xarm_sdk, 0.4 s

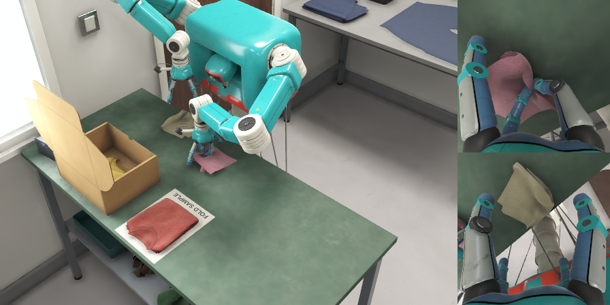R 225 -100 149, 0 1 -100, -100 -9 0, 126, tips 0 -73 123, 73 0 123, 0 73 123, -73 0 123. L 302 110 15, 0 -1 -100, 9 -100 1, 0, tips 0 4 122, 81 0 120, 0 -8 120, -83 0 118. Base. Camera 1192 1290 1257, -50 -58 -64, -74 67 -3
right.set_servo_cartesian([225.2, -100.0, 149.5, -179.8, 0.4, -84.8])
right.set_gripper_position(850)
right.move_thumb(0.0, -72.7, 123.4)
right.move_index(72.7, 0.0, 122.9)
right.move_middle(0.0, 72.6, 122.9)
right.move_ring(-73.1, 0.0, 123.1)
left.set_servo_cartesian([301.8, 109.5, 15.0, 179.6, 0.0, 5.0])
left.set_gripper_position(0)
left.move_thumb(0.0, 4.5, 121.8)
left.move_index(80.6, 0.0, 119.6)
left.move_middle(0.0, -7.6, 120.4)
left.move_ring(-83.5, 0.0, 118.3)
base.move(0.0, 0.0, 0.0)

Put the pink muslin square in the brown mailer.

right.set_servo_cartesian([225.3, -99.9, 149.5, -179.8, 0.4, -84.8])
right.move_thumb(0.0, -72.6, 123.4)
right.move_index(72.4, 0.0, 122.7)
right.move_middle(0.0, 73.0, 122.4)
right.move_ring(-72.4, 0.0, 122.6)
left.set_servo_cartesian([301.2, 118.0, 55.5, 179.6, -0.5, 5.3])
left.move_thumb(0.0, -24.4, 96.2)
left.move_index(76.5, 0.0, 121.6)
left.move_middle(0.0, 28.0, 84.8)
left.move_ring(-78.0, 0.0, 120.8)
base.move(0.2, 0.0, 0.0)
